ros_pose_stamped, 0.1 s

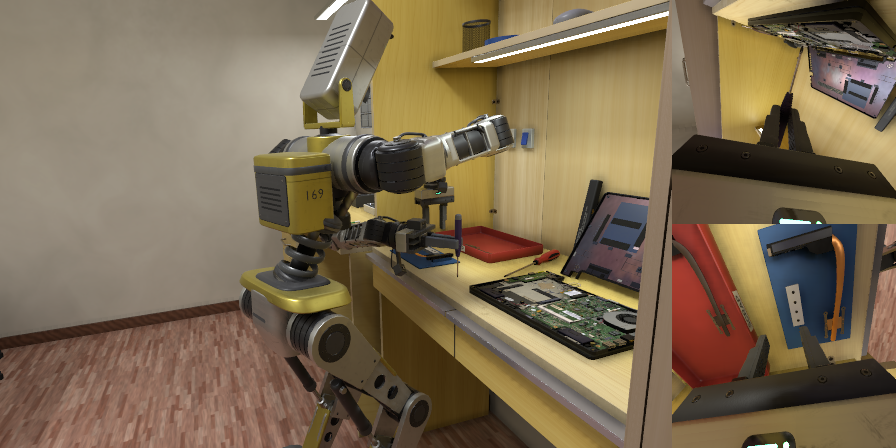R 450 34 82, 1 0 -100, -94 34 -1, 43. L 200 -237 130, 25 -97 0, 97 25 0, 13. Base. Camera -572 -837 399, 58 78 -22, 80 -60 -5
right_pose: {position: {x: 0.4497, y: 0.0343, z: 0.0817}, orientation: {x: -0.574, y: 0.819, z: -0.002, w: 0.002}}
right_gripper: {position: 0.0434}
left_pose: {position: {x: 0.1997, y: -0.2367, z: 0.1299}, orientation: {x: 0.434, y: 0.560, z: -0.432, w: 0.559}}
left_gripper: {position: 0.0130}
base: {forward: 0.0000, left: 0.0000, turn_left: 0.000}

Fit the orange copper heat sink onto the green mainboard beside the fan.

right_pose: {position: {x: 0.4048, y: 0.0637, z: 0.0812}, orientation: {x: -0.569, y: 0.822, z: -0.001, w: 0.001}}
left_gripper: {position: 0.0002}
